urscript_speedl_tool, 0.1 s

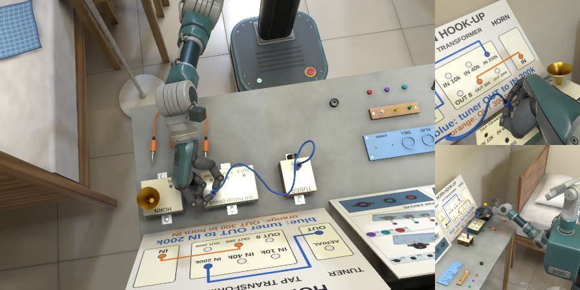R -31 761 109, 67 54 -51, -60 0 -80, 3, tips 17 33 106, 18 58 108, 6 44 65, -10 42 58, -22 41 53. Camera 835, -3 96 28, 100 3 0

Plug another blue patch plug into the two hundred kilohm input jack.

speedl(in_tool([-0.028, -0.010, 0.010, 0.04, -0.51, 0.06]), a=5)
rq_move(255)
set_thumb([0.000, 0.023, -0.009])
set_index([0.001, -0.021, -0.017])
set_middle([0.000, -0.007, -0.012])
set_ring([0.002, 0.016, -0.015])
set_little([0.000, 0.000, 0.000])
